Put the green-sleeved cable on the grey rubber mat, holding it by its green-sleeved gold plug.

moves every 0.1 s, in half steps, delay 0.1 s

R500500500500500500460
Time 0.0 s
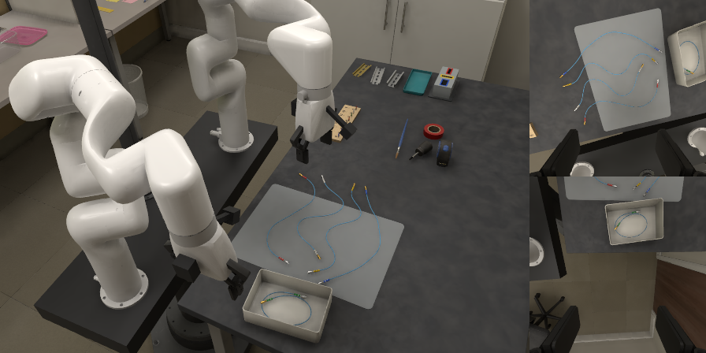C542 R464680379507600502588494453089e391623459 L517685475501600491435494424089e463620573

R504504507502504500460 L501500504
R512508516501508498460 L503500512497500497500
R525520535505516495460 L504500526494500493500
R537532553508526492460 L508500541491498490500
R545544565510534491472 L508500550489498488500
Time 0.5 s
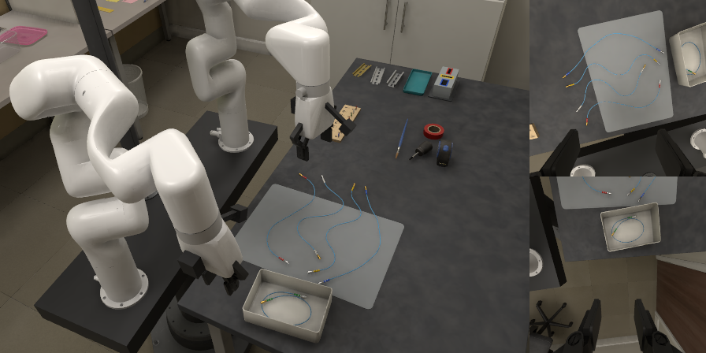C542 R470685387512599506580494441017e390624461 L518685481506599487436494424089e459619579

R547550567510536489500e498514533 L509500555488498486500
R544554561510536489500e498516535 L509498555488500486500
R540560556512538489500 L510500557488500486500
R539566552511540487500 L512500557488498486500
R537570549511540487500 L507500556488498486500
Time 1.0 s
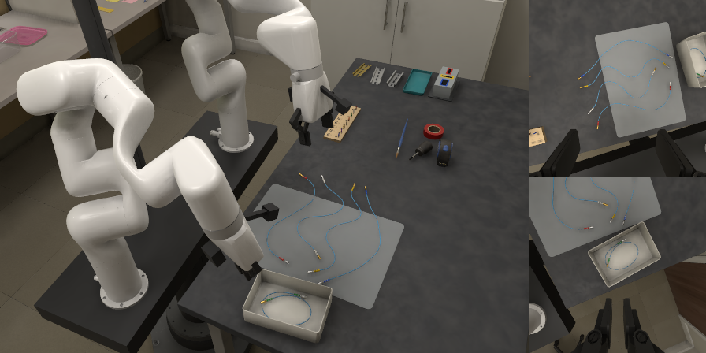C542 R481699402523597509556494417014e389627468 L521685495518596477435494424089e448620593

R531574544511538487500e495512520 L510500557488498486500
R527576537511538487500e499508515 L510500557487500487500
R522576532509536487500e500504508 L508498551488500486500
R518570524508532490500e502500500 L509498547489498488500
R512556518506524492500e503498495 L506500534494500491500
